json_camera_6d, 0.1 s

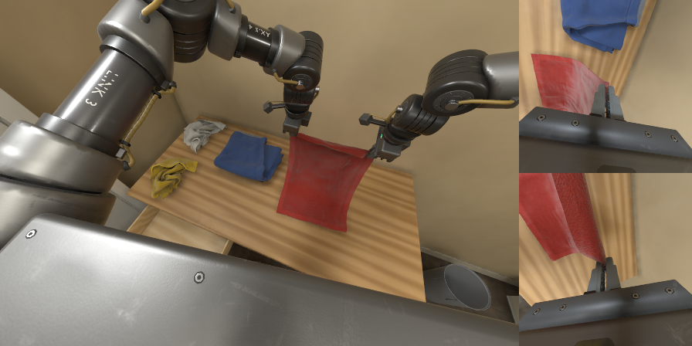R 372 -65 572, 12 29 95, 35 -91 24, 5. L 123 -148 627, 11 30 95, 35 -90 24, 4. Base. Head 12 56. Camera 1534, 0 -56 -83
{"right": {"position": [0.372, -0.065, 0.572], "rotation": [-0.929, -0.305, 0.208, 0.350, -0.907, 0.236], "gripper": 0.005}, "left": {"position": [0.123, -0.148, 0.627], "rotation": [-0.929, -0.308, 0.207, 0.353, -0.904, 0.240], "gripper": 0.004}, "base": [0.000, 0.000, 0.000], "head": [0.209, 0.979]}

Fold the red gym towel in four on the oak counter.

{"right": {"position": [0.379, -0.067, 0.603], "rotation": [-0.929, -0.305, 0.208, 0.344, -0.919, 0.191], "gripper": 0.000}, "left": {"position": [0.130, -0.150, 0.657], "rotation": [-0.929, -0.308, 0.207, 0.348, -0.917, 0.196], "gripper": 0.000}, "base": [0.000, 0.000, -0.001], "head": [0.211, 0.976]}
